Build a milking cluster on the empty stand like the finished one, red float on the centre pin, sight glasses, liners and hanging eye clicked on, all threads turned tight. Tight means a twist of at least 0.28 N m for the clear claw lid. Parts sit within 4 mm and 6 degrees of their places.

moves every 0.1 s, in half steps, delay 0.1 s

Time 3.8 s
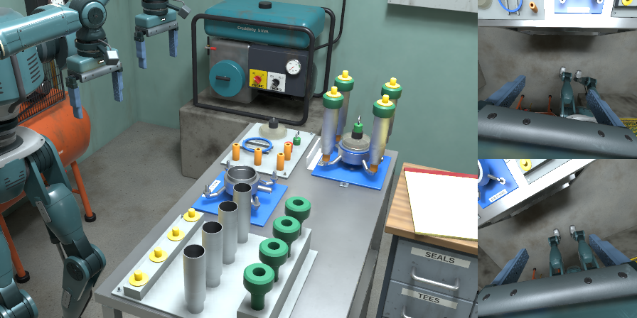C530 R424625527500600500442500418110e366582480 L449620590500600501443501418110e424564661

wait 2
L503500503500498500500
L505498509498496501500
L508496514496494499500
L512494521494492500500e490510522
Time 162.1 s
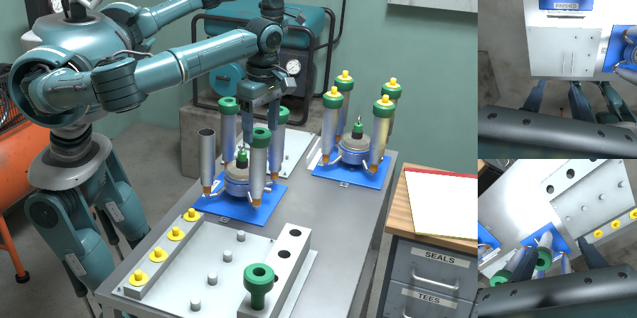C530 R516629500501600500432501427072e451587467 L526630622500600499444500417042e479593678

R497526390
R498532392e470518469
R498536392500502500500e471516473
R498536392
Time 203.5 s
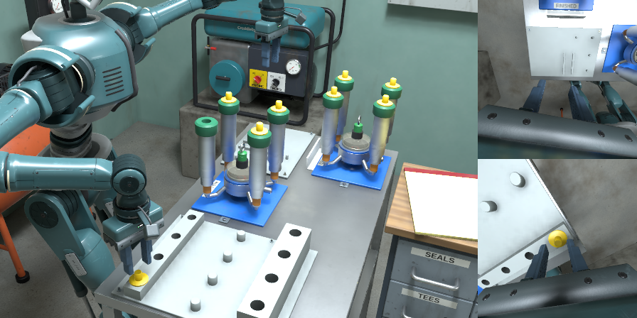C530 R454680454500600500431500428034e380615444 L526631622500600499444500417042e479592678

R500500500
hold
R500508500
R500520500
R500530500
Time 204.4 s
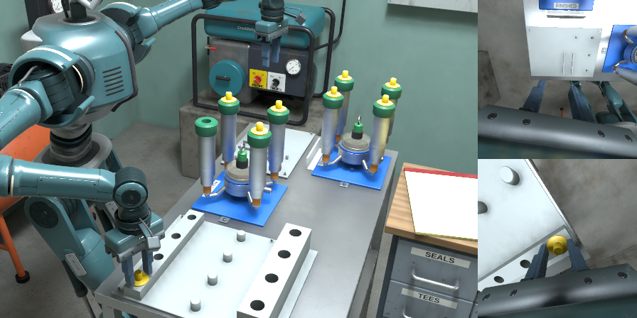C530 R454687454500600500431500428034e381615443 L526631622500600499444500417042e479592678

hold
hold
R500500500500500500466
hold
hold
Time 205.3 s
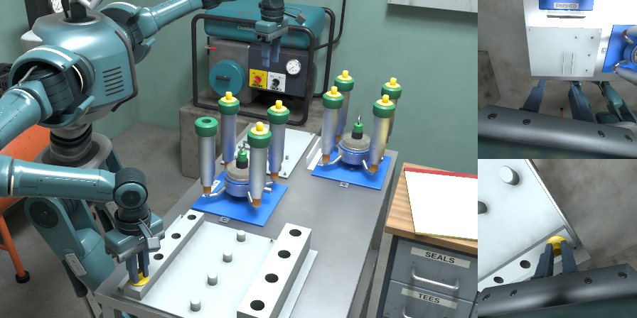C530 R454687454500600500431500428014e381615443 L526630622500600499444500417042e479592678

R500478500
R500452500
R501426504
R507410517
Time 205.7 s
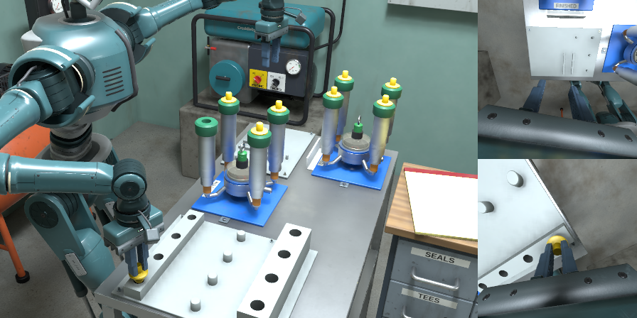C530 R454681454501600500431500428014e380615444 L526631622500600499444500417042e479592678

R514408533
R521412552
R525420566
R527428573
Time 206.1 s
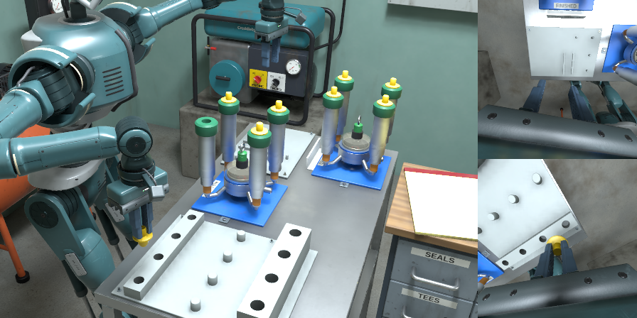C530 R457662462501600500431500428014e383614443 L526630622500600499444500417042e479592678

R531434577
R532438580
R533442584502502499500e576450503
R533446586e578444509
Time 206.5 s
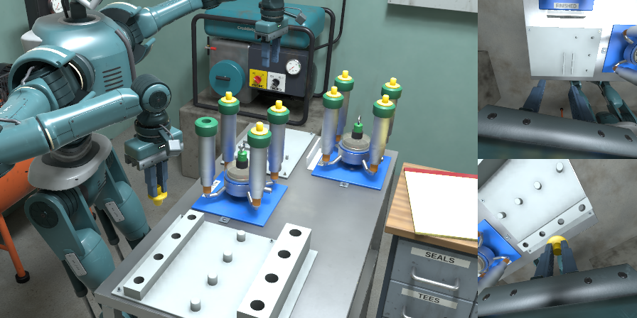C530 R463648478500600500431500428014e397608441 L526630622500600499444500417042e479592678

R533446586
R534450588
R534452588
R534454590
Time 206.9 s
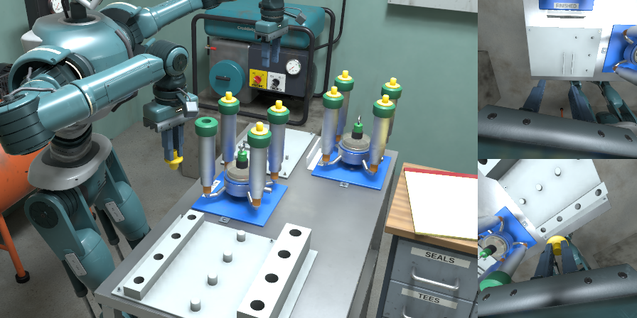C530 R471637496501600500430500428014e414596444 L526631622500600499444500417042e479593678

R537456591
R537460593e578446554
R537462593
R535468592
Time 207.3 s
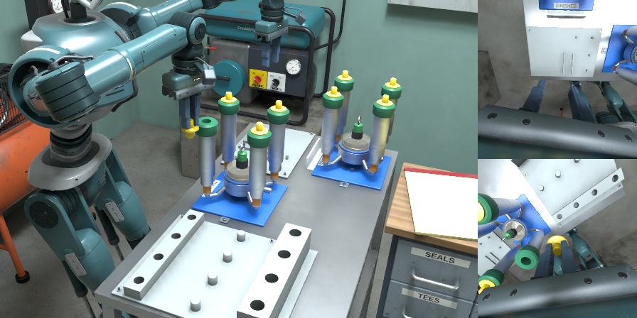C530 R478628516501600500430500428014e432585454 L526631622500600499444500417042e479593678

R534476590
R527490571
R517502545
R509508522
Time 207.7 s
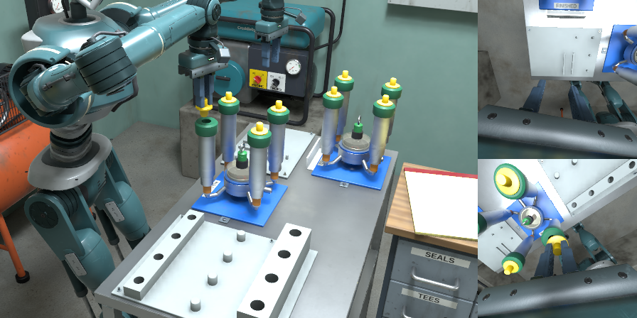C530 R484624532501600500430500428014e446578467 L527631622500600499444500417042e479593678

Re502494506
hold
hold
hold
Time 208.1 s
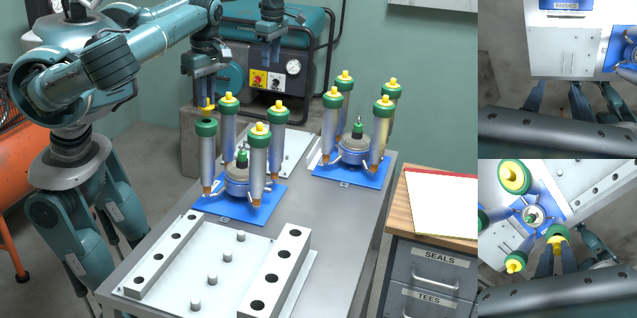C530 R485625534501600501430501428014e447577469 L526630622500600499444500417042e479593678

R500508500
R500518500
R500526500
R500528500499500498500
R500528500
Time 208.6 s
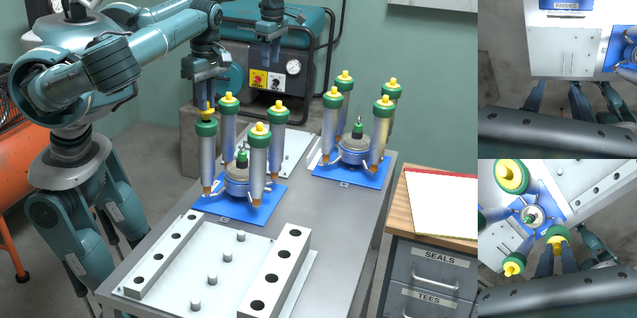C530 R485628534501600500430501428014e448579469 L526630622500600499444500417042e479593678

R498526501
R500532500
R499540498
R499544498
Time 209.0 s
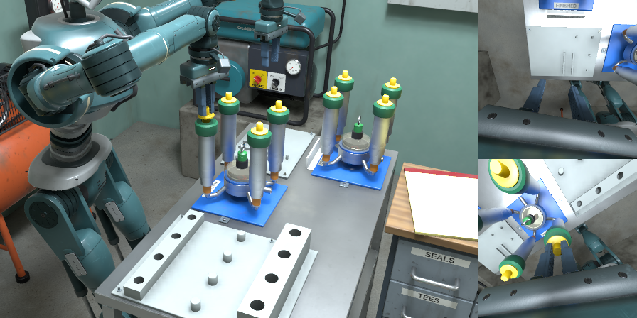C530 R485631534503600500430502428014e448580468 L526630622501600499444500417042e479592678

R499540498
R499532498
R499526498
R499514498
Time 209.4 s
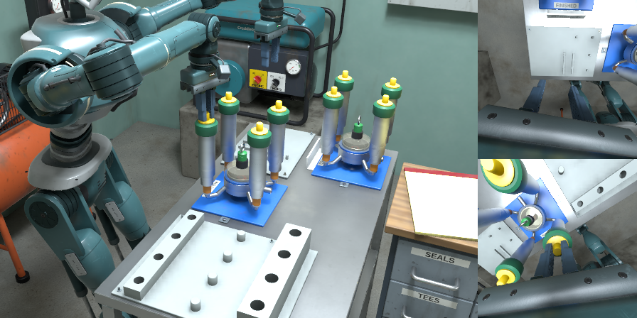C530 R485634534503600500430502428014e449581468 L526630622501600499444500417042e479593678

R499504498
R500500500
hold
hold
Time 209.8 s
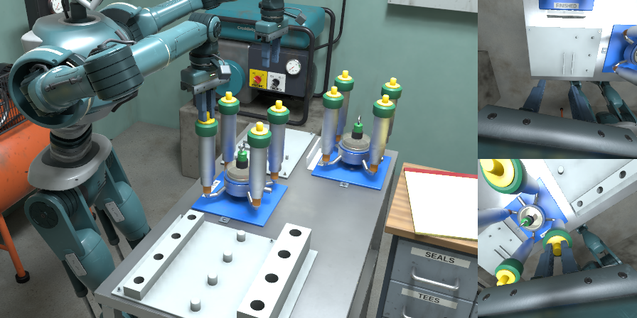C530 R485634534502600500430502428014e448582468 L527631622500600499444500417042e479593678

hold
hold
R499500498499500502520
hold
hold
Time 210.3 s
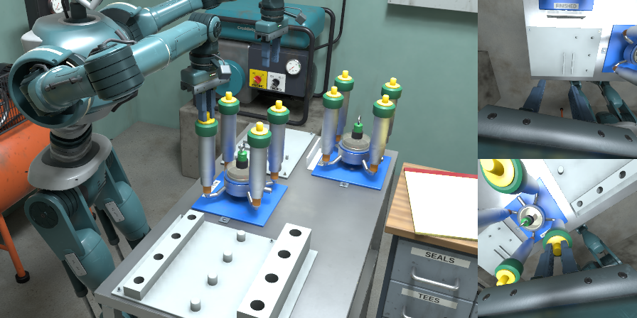C530 R485634534502600500430501428016e449581468 L526630622500600499444500417042e479593678

hold
hold
hold
R500492500
R499478498
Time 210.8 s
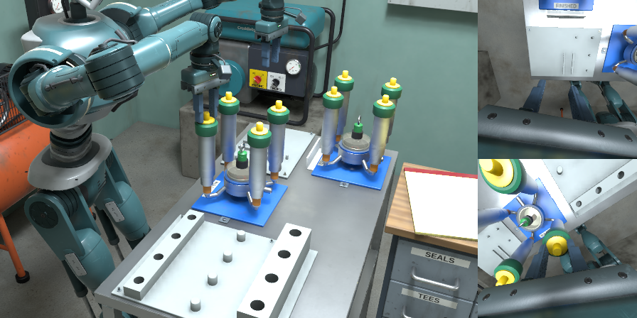C530 R485634534501600500430500428034e449581468 L526630622500600499444500417042e479593678

R496456487500498500500e484482496
R491438469502492499500e468480482
R484434444500486500500e453486468
R475446422500480500500
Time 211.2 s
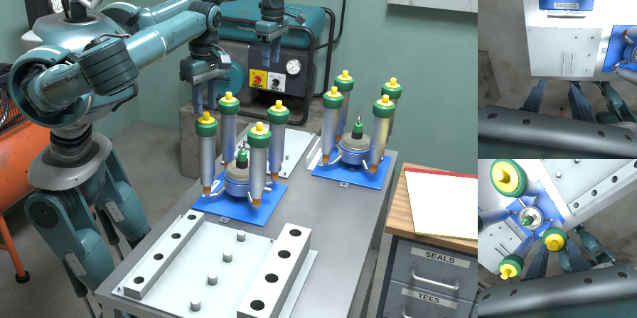C530 R484626531501600500432501427034e445579467 L527630622500600499444499417042e479592678

R471464406500476500500
R469480401500474500500
R469492399498474501500
R469502399498474501500e428538452
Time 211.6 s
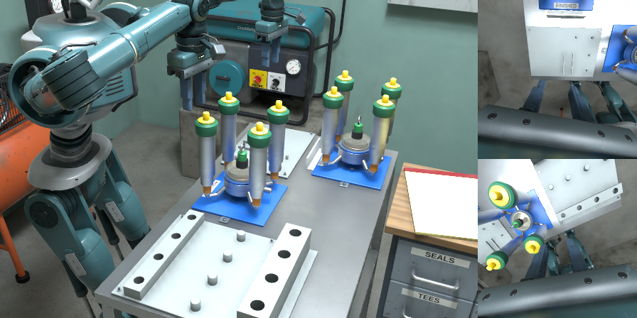C530 R478617513502600501445501417034e433582456 L526631622500600499444500417042e479593678

R468508397498474501500e425540457
R468514397498474501500e426546461
R469518401500476500500e430550468
R472524404500476500500e433546476
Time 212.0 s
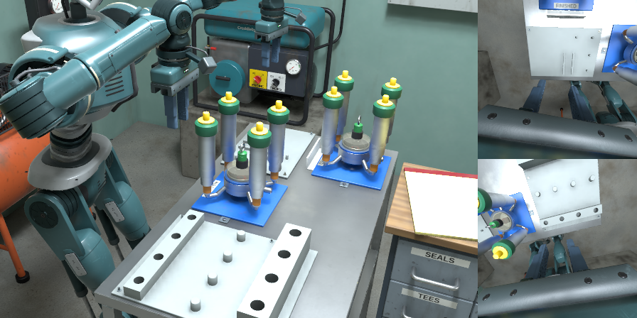C530 R472619492502600500461501408034e417591446 L526630622500600499444499417042e479592678

R476524417498478501500
R482520445499484502500
R489514470
hold
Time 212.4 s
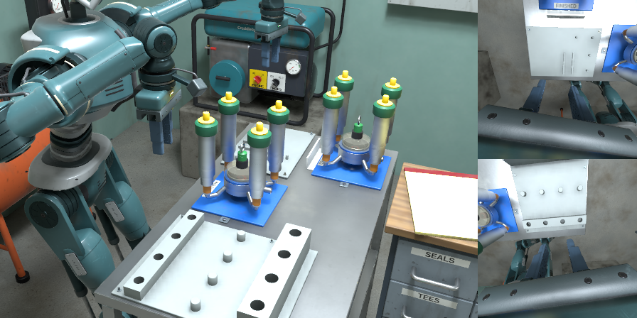C530 R466623475501600501476501403034e405599443 L526630622500600499444500417042e479592678

hold
hold
hold
hold
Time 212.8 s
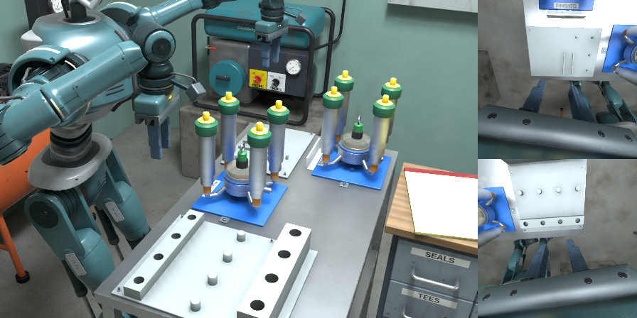C530 R466624473501600500476501403034e404600442 L526631622500600499444500417042e479592678

hold
hold
hold
hold
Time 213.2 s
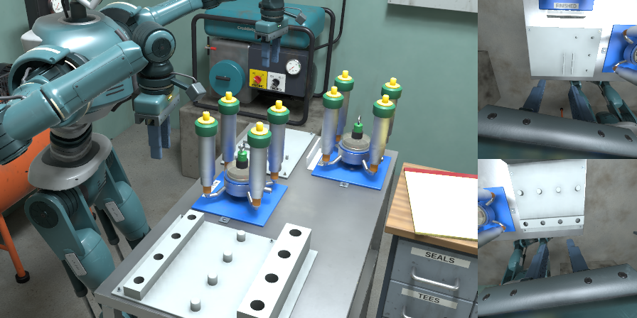C530 R466624474501600500476500403034e405600442 L526630622500600499444500417042e479592678

hold
hold
hold
hold
